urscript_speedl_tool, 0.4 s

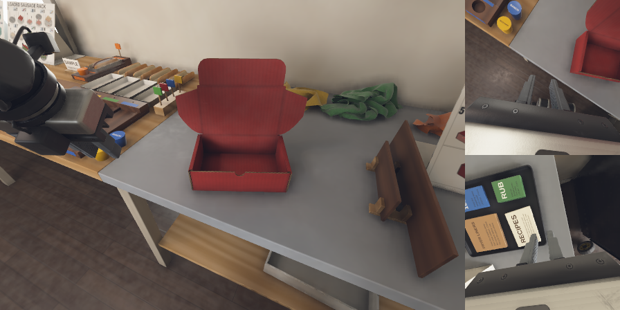R 817 296 -58, 16 98 -8, -45 0 -89, 20. L -215 218 264, 2 91 42, 100 -1 -5, 30. Base. Head 2 41. Camera 381, 0 66 76, 100 0 0

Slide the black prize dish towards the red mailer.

speedl(in_tool([-0.016, 0.007, 0.105, -0.02, 0.06, 0.05]), a=5) # right
rq_move(218) # right
speedl(in_tool([0.000, 0.000, 0.000, 0.00, 0.00, 0.00]), a=5) # left
rq_move(186) # left
set_base([0.000, 0.000, 0.000])
set_head([0.00, 0.00])
